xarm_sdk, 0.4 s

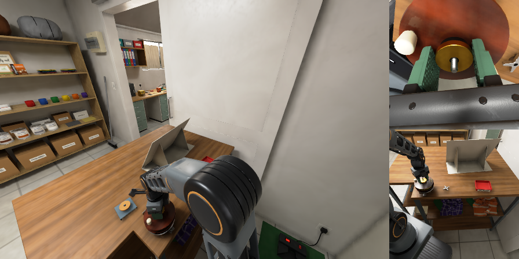R 414 116 940, 0 0 -100, 92 -39 0, 44. Base. Camera 46 127 1511, 80 -39 -46, -44 -90 1
arm.set_servo_cartesian([414.2, 115.6, 940.0, 180.0, -0.1, 67.2])
arm.set_gripper_position(402)
base.move(0.0, 0.0, 0.0)

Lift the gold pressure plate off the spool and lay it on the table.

arm.set_servo_cartesian([413.9, 115.1, 946.3, 180.0, -0.2, 67.2])
arm.set_gripper_position(273)
